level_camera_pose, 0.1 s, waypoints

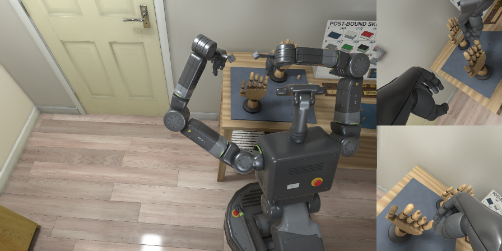R 332 873 877, 0 100 0, 13 0 99, 0, tips 17 41 124, 21 54 125, 4 53 124, -13 67 122, -28 69 110. L 98 816 843, 0 100 0, -51 0 -86, 29, tips 15 -25 125, 21 -69 126, 4 -69 126, -13 -69 122, -28 -71 109. Base. Camera 1917, -3 83 56, 100 4 0
R583718469500600500513500599000t500500500i500500500m500500500r500500500l500500500 L524704461500600500449500414029t500500500i500500500m500500500r500500500l500500500 B500500500

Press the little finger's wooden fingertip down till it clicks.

Ri500498500 L525704461500600500449500414029m499500500
